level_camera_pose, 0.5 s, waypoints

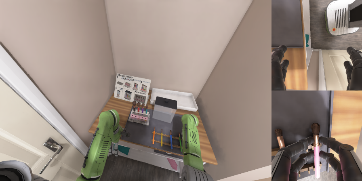R 422 754 317, 30 95 -7, 92 -31 -22, 8, tips 19 -13 146, 18 11 146, -18 11 146, -18 -12 146. L -111 619 254, 5 100 3, -26 4 -96, 126, tips 18 74 147, 18 -74 147, -18 -74 147, -18 74 147. Base. Camera 1606, 0 62 78, 100 0 0
R606688329530595493592469478008t500500500i500500500m500500500r500500500 L472655314505600503474504404126t500500500i500500500m500500500r500500500 B500500500

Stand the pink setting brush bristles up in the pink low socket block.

R600680333530595493593469478000t500513494i500482491m500482491r500519491
